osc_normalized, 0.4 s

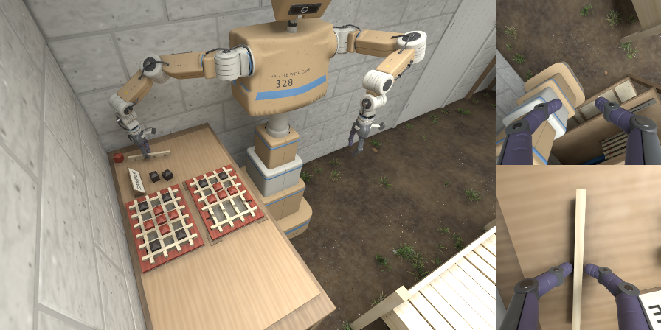R -149 -656 835, 4 13 -99, 97 -24 0, 16, tips 0 -17 146, 0 16 146. L 367 143 977, 0 0 -100, 88 -47 0, 45, tips 0 31 146, 0 -31 146. Base. Camera 874 -635 1718, -61 32 -73, 45 89 1

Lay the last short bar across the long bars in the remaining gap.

[0.000, 0.000, 0.000, 0.000, 0.000, 0.000, 1.00, 0.000, 0.020, 0.001, 0.000, -0.018, 0.000, 0.000, 0.000, 0.000, 0.000, 0.000, 0.000, 0.28, 0.000, 0.000, 0.000, 0.000, 0.000, 0.000, 0.000, 0.000, 0.000]
